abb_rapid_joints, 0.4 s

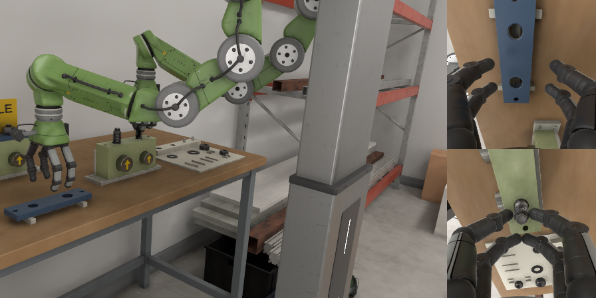R joints -29 21 17 77 115 154 152, 508 39 144, 1 0 -100, 99 -14 1, 19, tips 18 -18 146, 18 17 146, -18 8 143, -18 -8 143. L joints 31 -7 44 67 133 130 -78, 436 414 68, 0 0 -100, 100 0 0, 70, tips 18 44 147, 18 -42 147, -18 -42 147, -18 43 147. Torso joints 836. Base. Camera -428 957 426, 54 -80 -25, -81 -58 9
T_ROB_R: MoveAbsJ [-29.1,21.2,17.1,77.2,114.6,153.8,151.9], vmax, fine, tool0;
T_ROB_R: g_MoveTo 19.1;
T_ROB_R: Set_thumb [18.1,-17.9,145.9];
T_ROB_R: Set_index [18.4,17.2,146.4];
T_ROB_R: Set_middle [-18.4,7.5,142.8];
T_ROB_R: Set_ring [-18.4,-7.7,143.1];
T_ROB_L: MoveAbsJ [31.4,-6.8,43.5,66.9,132.9,130.4,-78.4], vmax, fine, tool0;
T_ROB_L: g_MoveTo 70.1;
T_ROB_L: Set_thumb [18.4,43.6,147.1];
T_ROB_L: Set_index [18.4,-42.5,146.9];
T_ROB_L: Set_middle [-18.4,-42.5,146.9];
T_ROB_L: Set_ring [-18.4,42.6,146.8];
Set_torso [835.6];
Set_base [0.0,0.0,0.0];

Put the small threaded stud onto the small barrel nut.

T_ROB_R: MoveAbsJ [-28.5,21.6,21.4,70.4,119.5,148.6,113.4], vmax, fine, tool0;
T_ROB_R: g_MoveTo 18.5;
T_ROB_R: Set_thumb [18.1,-17.2,145.0];
T_ROB_R: Set_index [18.4,17.3,145.5];
T_ROB_R: Set_middle [-18.4,7.8,142.7];
T_ROB_R: Set_ring [-18.4,-8.0,143.1];
T_ROB_L: g_MoveTo 70.3;
T_ROB_L: Set_thumb [18.4,43.4,147.1];
T_ROB_L: Set_index [18.4,-42.8,146.9];
T_ROB_L: Set_middle [-18.4,-42.8,146.9];
T_ROB_L: Set_ring [-18.4,42.9,146.9];
Set_base [0.2,0.0,0.0];
